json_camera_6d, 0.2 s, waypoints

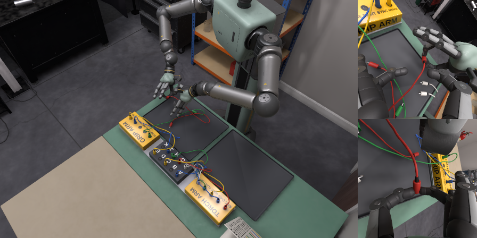R -74 -119 1565, -13 99 1, -56 -6 -82, 6, tips 0 -14 128, 23 84 143, 0 10 130, -23 77 145. L -26 -116 1502, -65 16 75, 5 -97 25, 36, tips 0 28 129, 23 -102 129, 0 -26 130, -23 -101 131. Base. Camera 1271, -1 -59 -81
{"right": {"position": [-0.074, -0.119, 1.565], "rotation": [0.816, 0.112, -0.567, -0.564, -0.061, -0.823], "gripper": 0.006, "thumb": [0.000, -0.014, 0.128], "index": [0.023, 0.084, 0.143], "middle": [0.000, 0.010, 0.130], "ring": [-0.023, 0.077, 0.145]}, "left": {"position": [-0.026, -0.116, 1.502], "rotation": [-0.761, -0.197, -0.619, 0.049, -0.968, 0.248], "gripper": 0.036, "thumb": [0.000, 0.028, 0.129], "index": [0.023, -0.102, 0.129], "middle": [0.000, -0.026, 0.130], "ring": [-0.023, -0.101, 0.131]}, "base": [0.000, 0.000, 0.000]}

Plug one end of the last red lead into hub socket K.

{"right": {"position": [-0.072, -0.119, 1.565], "rotation": [0.818, 0.110, -0.565, -0.562, -0.061, -0.825], "gripper": 0.000, "thumb": [0.000, -0.006, 0.124], "index": [0.023, 0.084, 0.143], "middle": [0.000, -0.004, 0.123], "ring": [-0.023, 0.076, 0.146]}, "left": {"position": [-0.048, -0.129, 1.532], "rotation": [-0.759, -0.193, -0.622, 0.045, -0.968, 0.245], "gripper": 0.037, "thumb": [0.000, 0.028, 0.129], "index": [0.023, -0.102, 0.130], "middle": [0.000, -0.026, 0.131], "ring": [-0.023, -0.104, 0.128]}, "base": [0.000, 0.000, 0.000]}
